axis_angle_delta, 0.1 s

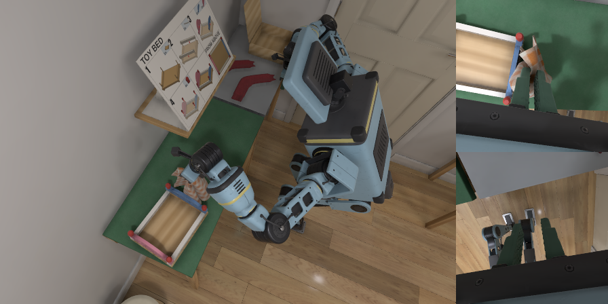R 378 -204 910, 0 0 -100, 1 -100 0, 26. L 549 482 1033, 40 -6 -91, -12 -99 1, 8. Base. Camera 287 863 1965, 15 -48 -86, -91 -40 6

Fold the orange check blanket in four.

left gripper: 0.4
base: 0.0 0.0 0.0
